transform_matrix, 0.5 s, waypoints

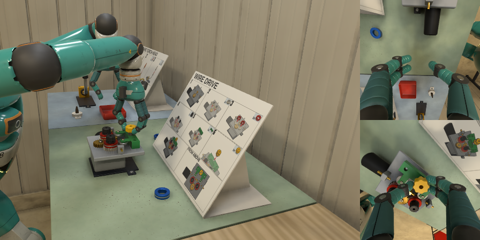R 502 77 117, -1 0 -100, 95 -30 -1, 24, tips 0 -20 145, 12 20 146, -12 21 146. L 378 235 169, -1 1 -100, -88 -48 1, 35, tips 0 26 145, 12 -25 147, -12 -26 147. Base. Camera 740 -748 444, -10 94 -33, 99 12 4
right matrix: 0.299 0.954 -0.005 0.502 0.954 -0.299 0.004 0.077 0.002 -0.006 -1.000 0.117; gripper: 0.024; thumb: 0.000 -0.020 0.145; index: 0.012 0.020 0.146; middle: -0.012 0.021 0.146
left matrix: 0.482 -0.876 -0.013 0.378 -0.876 -0.482 0.005 0.235 -0.011 0.008 -1.000 0.169; gripper: 0.035; thumb: 0.000 0.026 0.145; index: 0.012 -0.025 0.147; middle: -0.012 -0.026 0.147
base: 0.000 0.000 0.000

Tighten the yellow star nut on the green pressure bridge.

right matrix: 0.768 0.641 -0.001 0.504 0.641 -0.768 0.007 0.078 0.004 -0.006 -1.000 0.117; gripper: 0.008; thumb: 0.000 0.004 0.134; index: 0.012 0.002 0.140; middle: -0.012 0.003 0.139
left matrix: 0.483 -0.876 -0.012 0.378 -0.876 -0.483 0.005 0.235 -0.010 0.008 -1.000 0.169; gripper: 0.034
